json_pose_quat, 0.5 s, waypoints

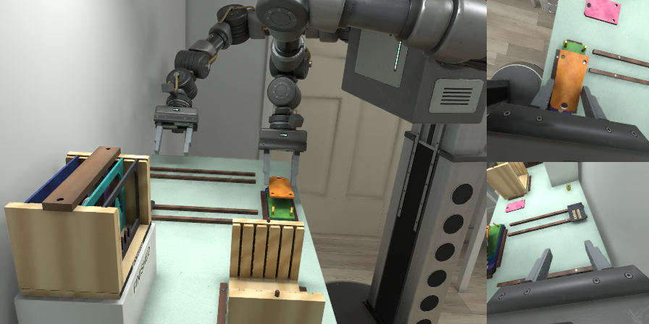R 625 -65 92, 17 75 -64, 98 -22 0, 63. L 380 79 62, 9 42 -90, 98 -21 0, 52. Camera 662 876 441, -22 -90 -37, -98 21 6
{"right": {"position": [0.625, -0.065, 0.092], "rotation": [0.264, -0.706, -0.567, -0.333], "gripper": 0.063}, "left": {"position": [0.380, 0.079, 0.062], "rotation": [0.136, -0.760, -0.612, -0.171], "gripper": 0.052}}

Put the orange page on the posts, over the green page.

{"right": {"position": [0.625, -0.064, 0.092]}, "left": {"position": [0.386, 0.110, 0.058]}}
